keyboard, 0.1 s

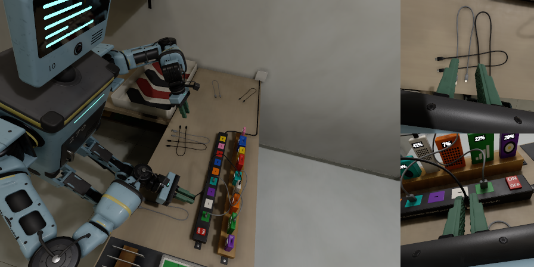R 29 697 298, 91 35 -23, -23 -3 -97, 9. L -15 597 674, 30 95 -9, -33 1 -95, 26. Base. Camera 767, 7 73 68, 100 -9 0

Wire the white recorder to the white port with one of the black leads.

R> d15 f3 w2 k3 j1 x9
